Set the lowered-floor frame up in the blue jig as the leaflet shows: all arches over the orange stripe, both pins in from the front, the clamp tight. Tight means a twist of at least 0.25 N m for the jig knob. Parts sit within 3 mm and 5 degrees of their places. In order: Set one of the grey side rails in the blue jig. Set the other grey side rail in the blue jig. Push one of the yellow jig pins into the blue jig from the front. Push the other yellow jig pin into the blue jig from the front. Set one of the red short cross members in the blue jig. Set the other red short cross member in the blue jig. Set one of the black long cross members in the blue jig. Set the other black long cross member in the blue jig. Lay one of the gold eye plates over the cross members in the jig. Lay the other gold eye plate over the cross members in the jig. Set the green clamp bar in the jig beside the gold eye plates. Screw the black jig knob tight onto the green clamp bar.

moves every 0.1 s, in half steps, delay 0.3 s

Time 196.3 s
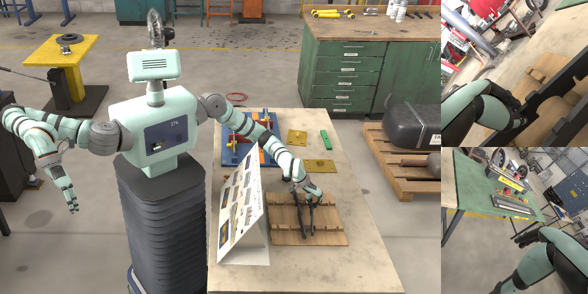C535 R389701468500600500558500419081t513490603i518589604m503590605e326671539 L596775540500600500401500510001t513469605i519457604m504454604e553743614

L497464500t502487496i497505498m498501502
L499474502t502483493i498507497m497502501
L499484502t503480491i499511495m498504499
L499496502t502488494i500508496m500503498
Lt502497499i501505498m502500499
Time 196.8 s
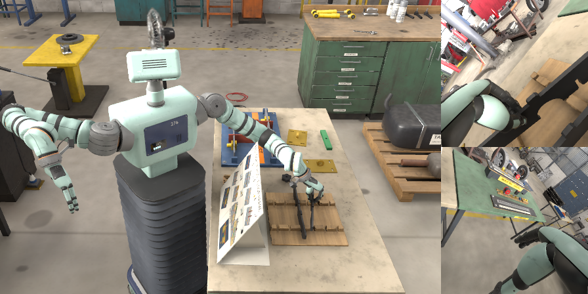C535 R389701468500600500558500419081t513490603i518589604m503590605e326671539 L596768540500600500401500510002t513469605i517455604m503452607e555741614

L499500502t502500501i502504499
Lt501501501
Lt501500500i501503499m501499500
Lt500507501i501494501m500495500
L499496502500502500500t500512500i500488501m500490500
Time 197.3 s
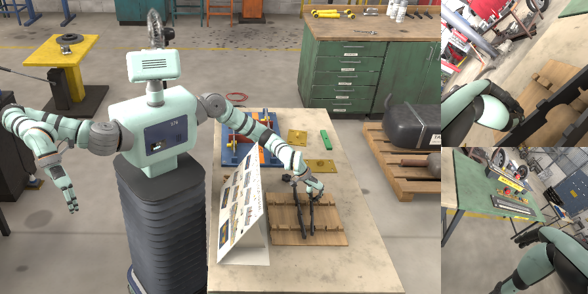C535 R389701468500600500558500419081t513490603i518589604m503590605e326671539 L596767540500600500401500510000t512465604i517456604m503455605e555741613

L499498502500506500500t500515500i500485501m500486500
L499498502500506500500t500511500
L499498502500506500500m500494500
L500498503500506500500
L502498501498504499500
hold
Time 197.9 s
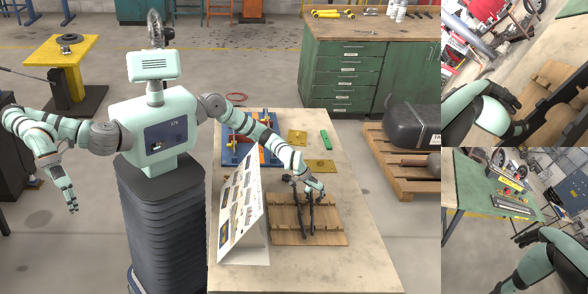C535 R389701468500600500558500419081t513490603i518589604m503590605e326671539 L596767540500600500401500513024t512479604i518443605m503442605e555740614

L499496502500502500500
hold
hold
L500508503
L502520504
